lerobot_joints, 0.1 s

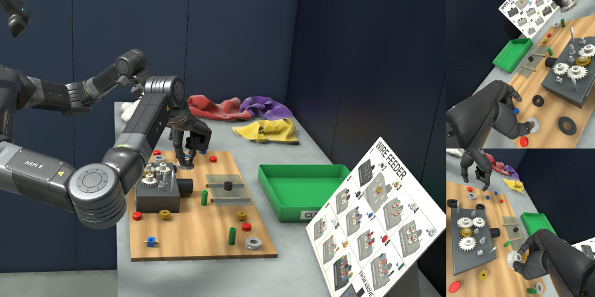R joints 94 38 -61 102 78 -81 19, 538 -96 176, 0 0 -100, 75 67 0, 4, tips 15 34 124, 15 62 125, 7 44 65, -10 41 58, -22 41 53. L joints 64 50 -31 116 65 -91 21, 504 227 116, 0 0 -100, -90 43 0, 32, tips 15 -14 124, 15 -79 126, 6 -43 74, -10 -40 66, -22 -39 60. Torso joints 181. Base. Camera 340 -1445 762, 19 91 -38, 98 -18 8
{"right_j1.pos": 94.2, "right_j2.pos": 37.7, "right_j3.pos": -60.6, "right_j4.pos": 101.7, "right_j5.pos": 78.2, "right_j6.pos": -81.5, "right_j7.pos": 19.3, "right_grip.pos": 4, "right_thumb_x.pos": 15.1, "right_thumb_y.pos": 33.8, "right_thumb_z.pos": 124.1, "right_index_x.pos": 15.3, "right_index_y.pos": 62.0, "right_index_z.pos": 125.3, "right_middle_x.pos": 6.9, "right_middle_y.pos": 44.3, "right_middle_z.pos": 65.4, "right_ring_x.pos": -10.2, "right_ring_y.pos": 41.4, "right_ring_z.pos": 58.4, "right_little_x.pos": -21.6, "right_little_y.pos": 41.1, "right_little_z.pos": 53.0, "left_j1.pos": 63.7, "left_j2.pos": 50.2, "left_j3.pos": -31.2, "left_j4.pos": 116.3, "left_j5.pos": 65.5, "left_j6.pos": -91.0, "left_j7.pos": 20.8, "left_grip.pos": 33, "left_thumb_x.pos": 14.8, "left_thumb_y.pos": -14.1, "left_thumb_z.pos": 124.4, "left_index_x.pos": 15.1, "left_index_y.pos": -78.7, "left_index_z.pos": 125.9, "left_middle_x.pos": 6.4, "left_middle_y.pos": -43.4, "left_middle_z.pos": 74.3, "left_ring_x.pos": -10.0, "left_ring_y.pos": -40.5, "left_ring_z.pos": 65.8, "left_little_x.pos": -21.7, "left_little_y.pos": -38.7, "left_little_z.pos": 59.7, "t1.pos": 181.2, "forward.pos": 0.0, "left.pos": 0.0, "turn_left.pos": 0.0}

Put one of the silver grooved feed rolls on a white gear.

{"right_j1.pos": 94.5, "right_j2.pos": 31.5, "right_j3.pos": -62.3, "right_j4.pos": 104.0, "right_j5.pos": 75.1, "right_j6.pos": -82.3, "right_j7.pos": 26.1, "right_grip.pos": 0, "right_thumb_x.pos": 15.4, "right_thumb_y.pos": 39.8, "right_thumb_z.pos": 122.3, "right_index_x.pos": 16.3, "right_index_y.pos": 56.0, "right_index_z.pos": 123.3, "right_middle_x.pos": 6.9, "right_middle_y.pos": 44.4, "right_middle_z.pos": 65.4, "right_ring_x.pos": -10.4, "right_ring_y.pos": 41.6, "right_ring_z.pos": 58.2, "right_little_x.pos": -21.1, "right_little_y.pos": 40.6, "right_little_z.pos": 53.3, "left_j1.pos": 56.8, "left_j2.pos": 54.4, "left_j3.pos": -29.6, "left_j4.pos": 116.0, "left_j5.pos": 64.3, "left_j6.pos": -85.1, "left_j7.pos": 18.2, "left_grip.pos": 33, "left_thumb_x.pos": 14.9, "left_thumb_y.pos": -14.8, "left_thumb_z.pos": 124.4, "left_index_x.pos": 15.2, "left_index_y.pos": -78.4, "left_index_z.pos": 125.8, "left_middle_x.pos": 6.3, "left_middle_y.pos": -43.4, "left_middle_z.pos": 74.4, "left_ring_x.pos": -10.0, "left_ring_y.pos": -40.4, "left_ring_z.pos": 65.6, "left_little_x.pos": -21.4, "left_little_y.pos": -38.7, "left_little_z.pos": 59.7, "t1.pos": 181.1, "forward.pos": 0.0, "left.pos": 0.1, "turn_left.pos": 0.0}
